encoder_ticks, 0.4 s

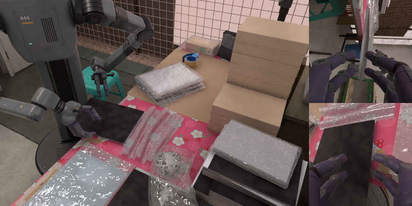R joints 1 26 -41 117 -133 69 -101, 353 141 53, 2 64 -77, 83 -44 -34, 59, tips 22 -40 176, 22 39 176, -22 40 176, -22 -39 176. L joints -39 55 -80 94 -107 -104 -39, 36 222 14, 98 1 -18, 18 0 98, 20, tips 22 19 176, 22 -20 176, -22 -20 176, -22 19 176. Torso joints 602. Camera 1267 200 905, -75 21 -63, 27 96 0
2062,2346,1579,3381,534,2835,900,59,22,-40,176,22,39,176,-22,40,176,-22,-39,176,1604,2679,1133,3116,833,869,1604,20,22,19,176,22,-20,176,-22,-20,176,-22,19,176,602

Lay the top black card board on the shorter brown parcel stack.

2060,2344,1573,3385,525,2834,908,60,22,-39,177,22,39,176,-22,40,176,-22,-39,176,1604,2679,1133,3116,833,868,1604,20,22,20,176,22,-20,176,-22,-20,176,-22,20,176,602
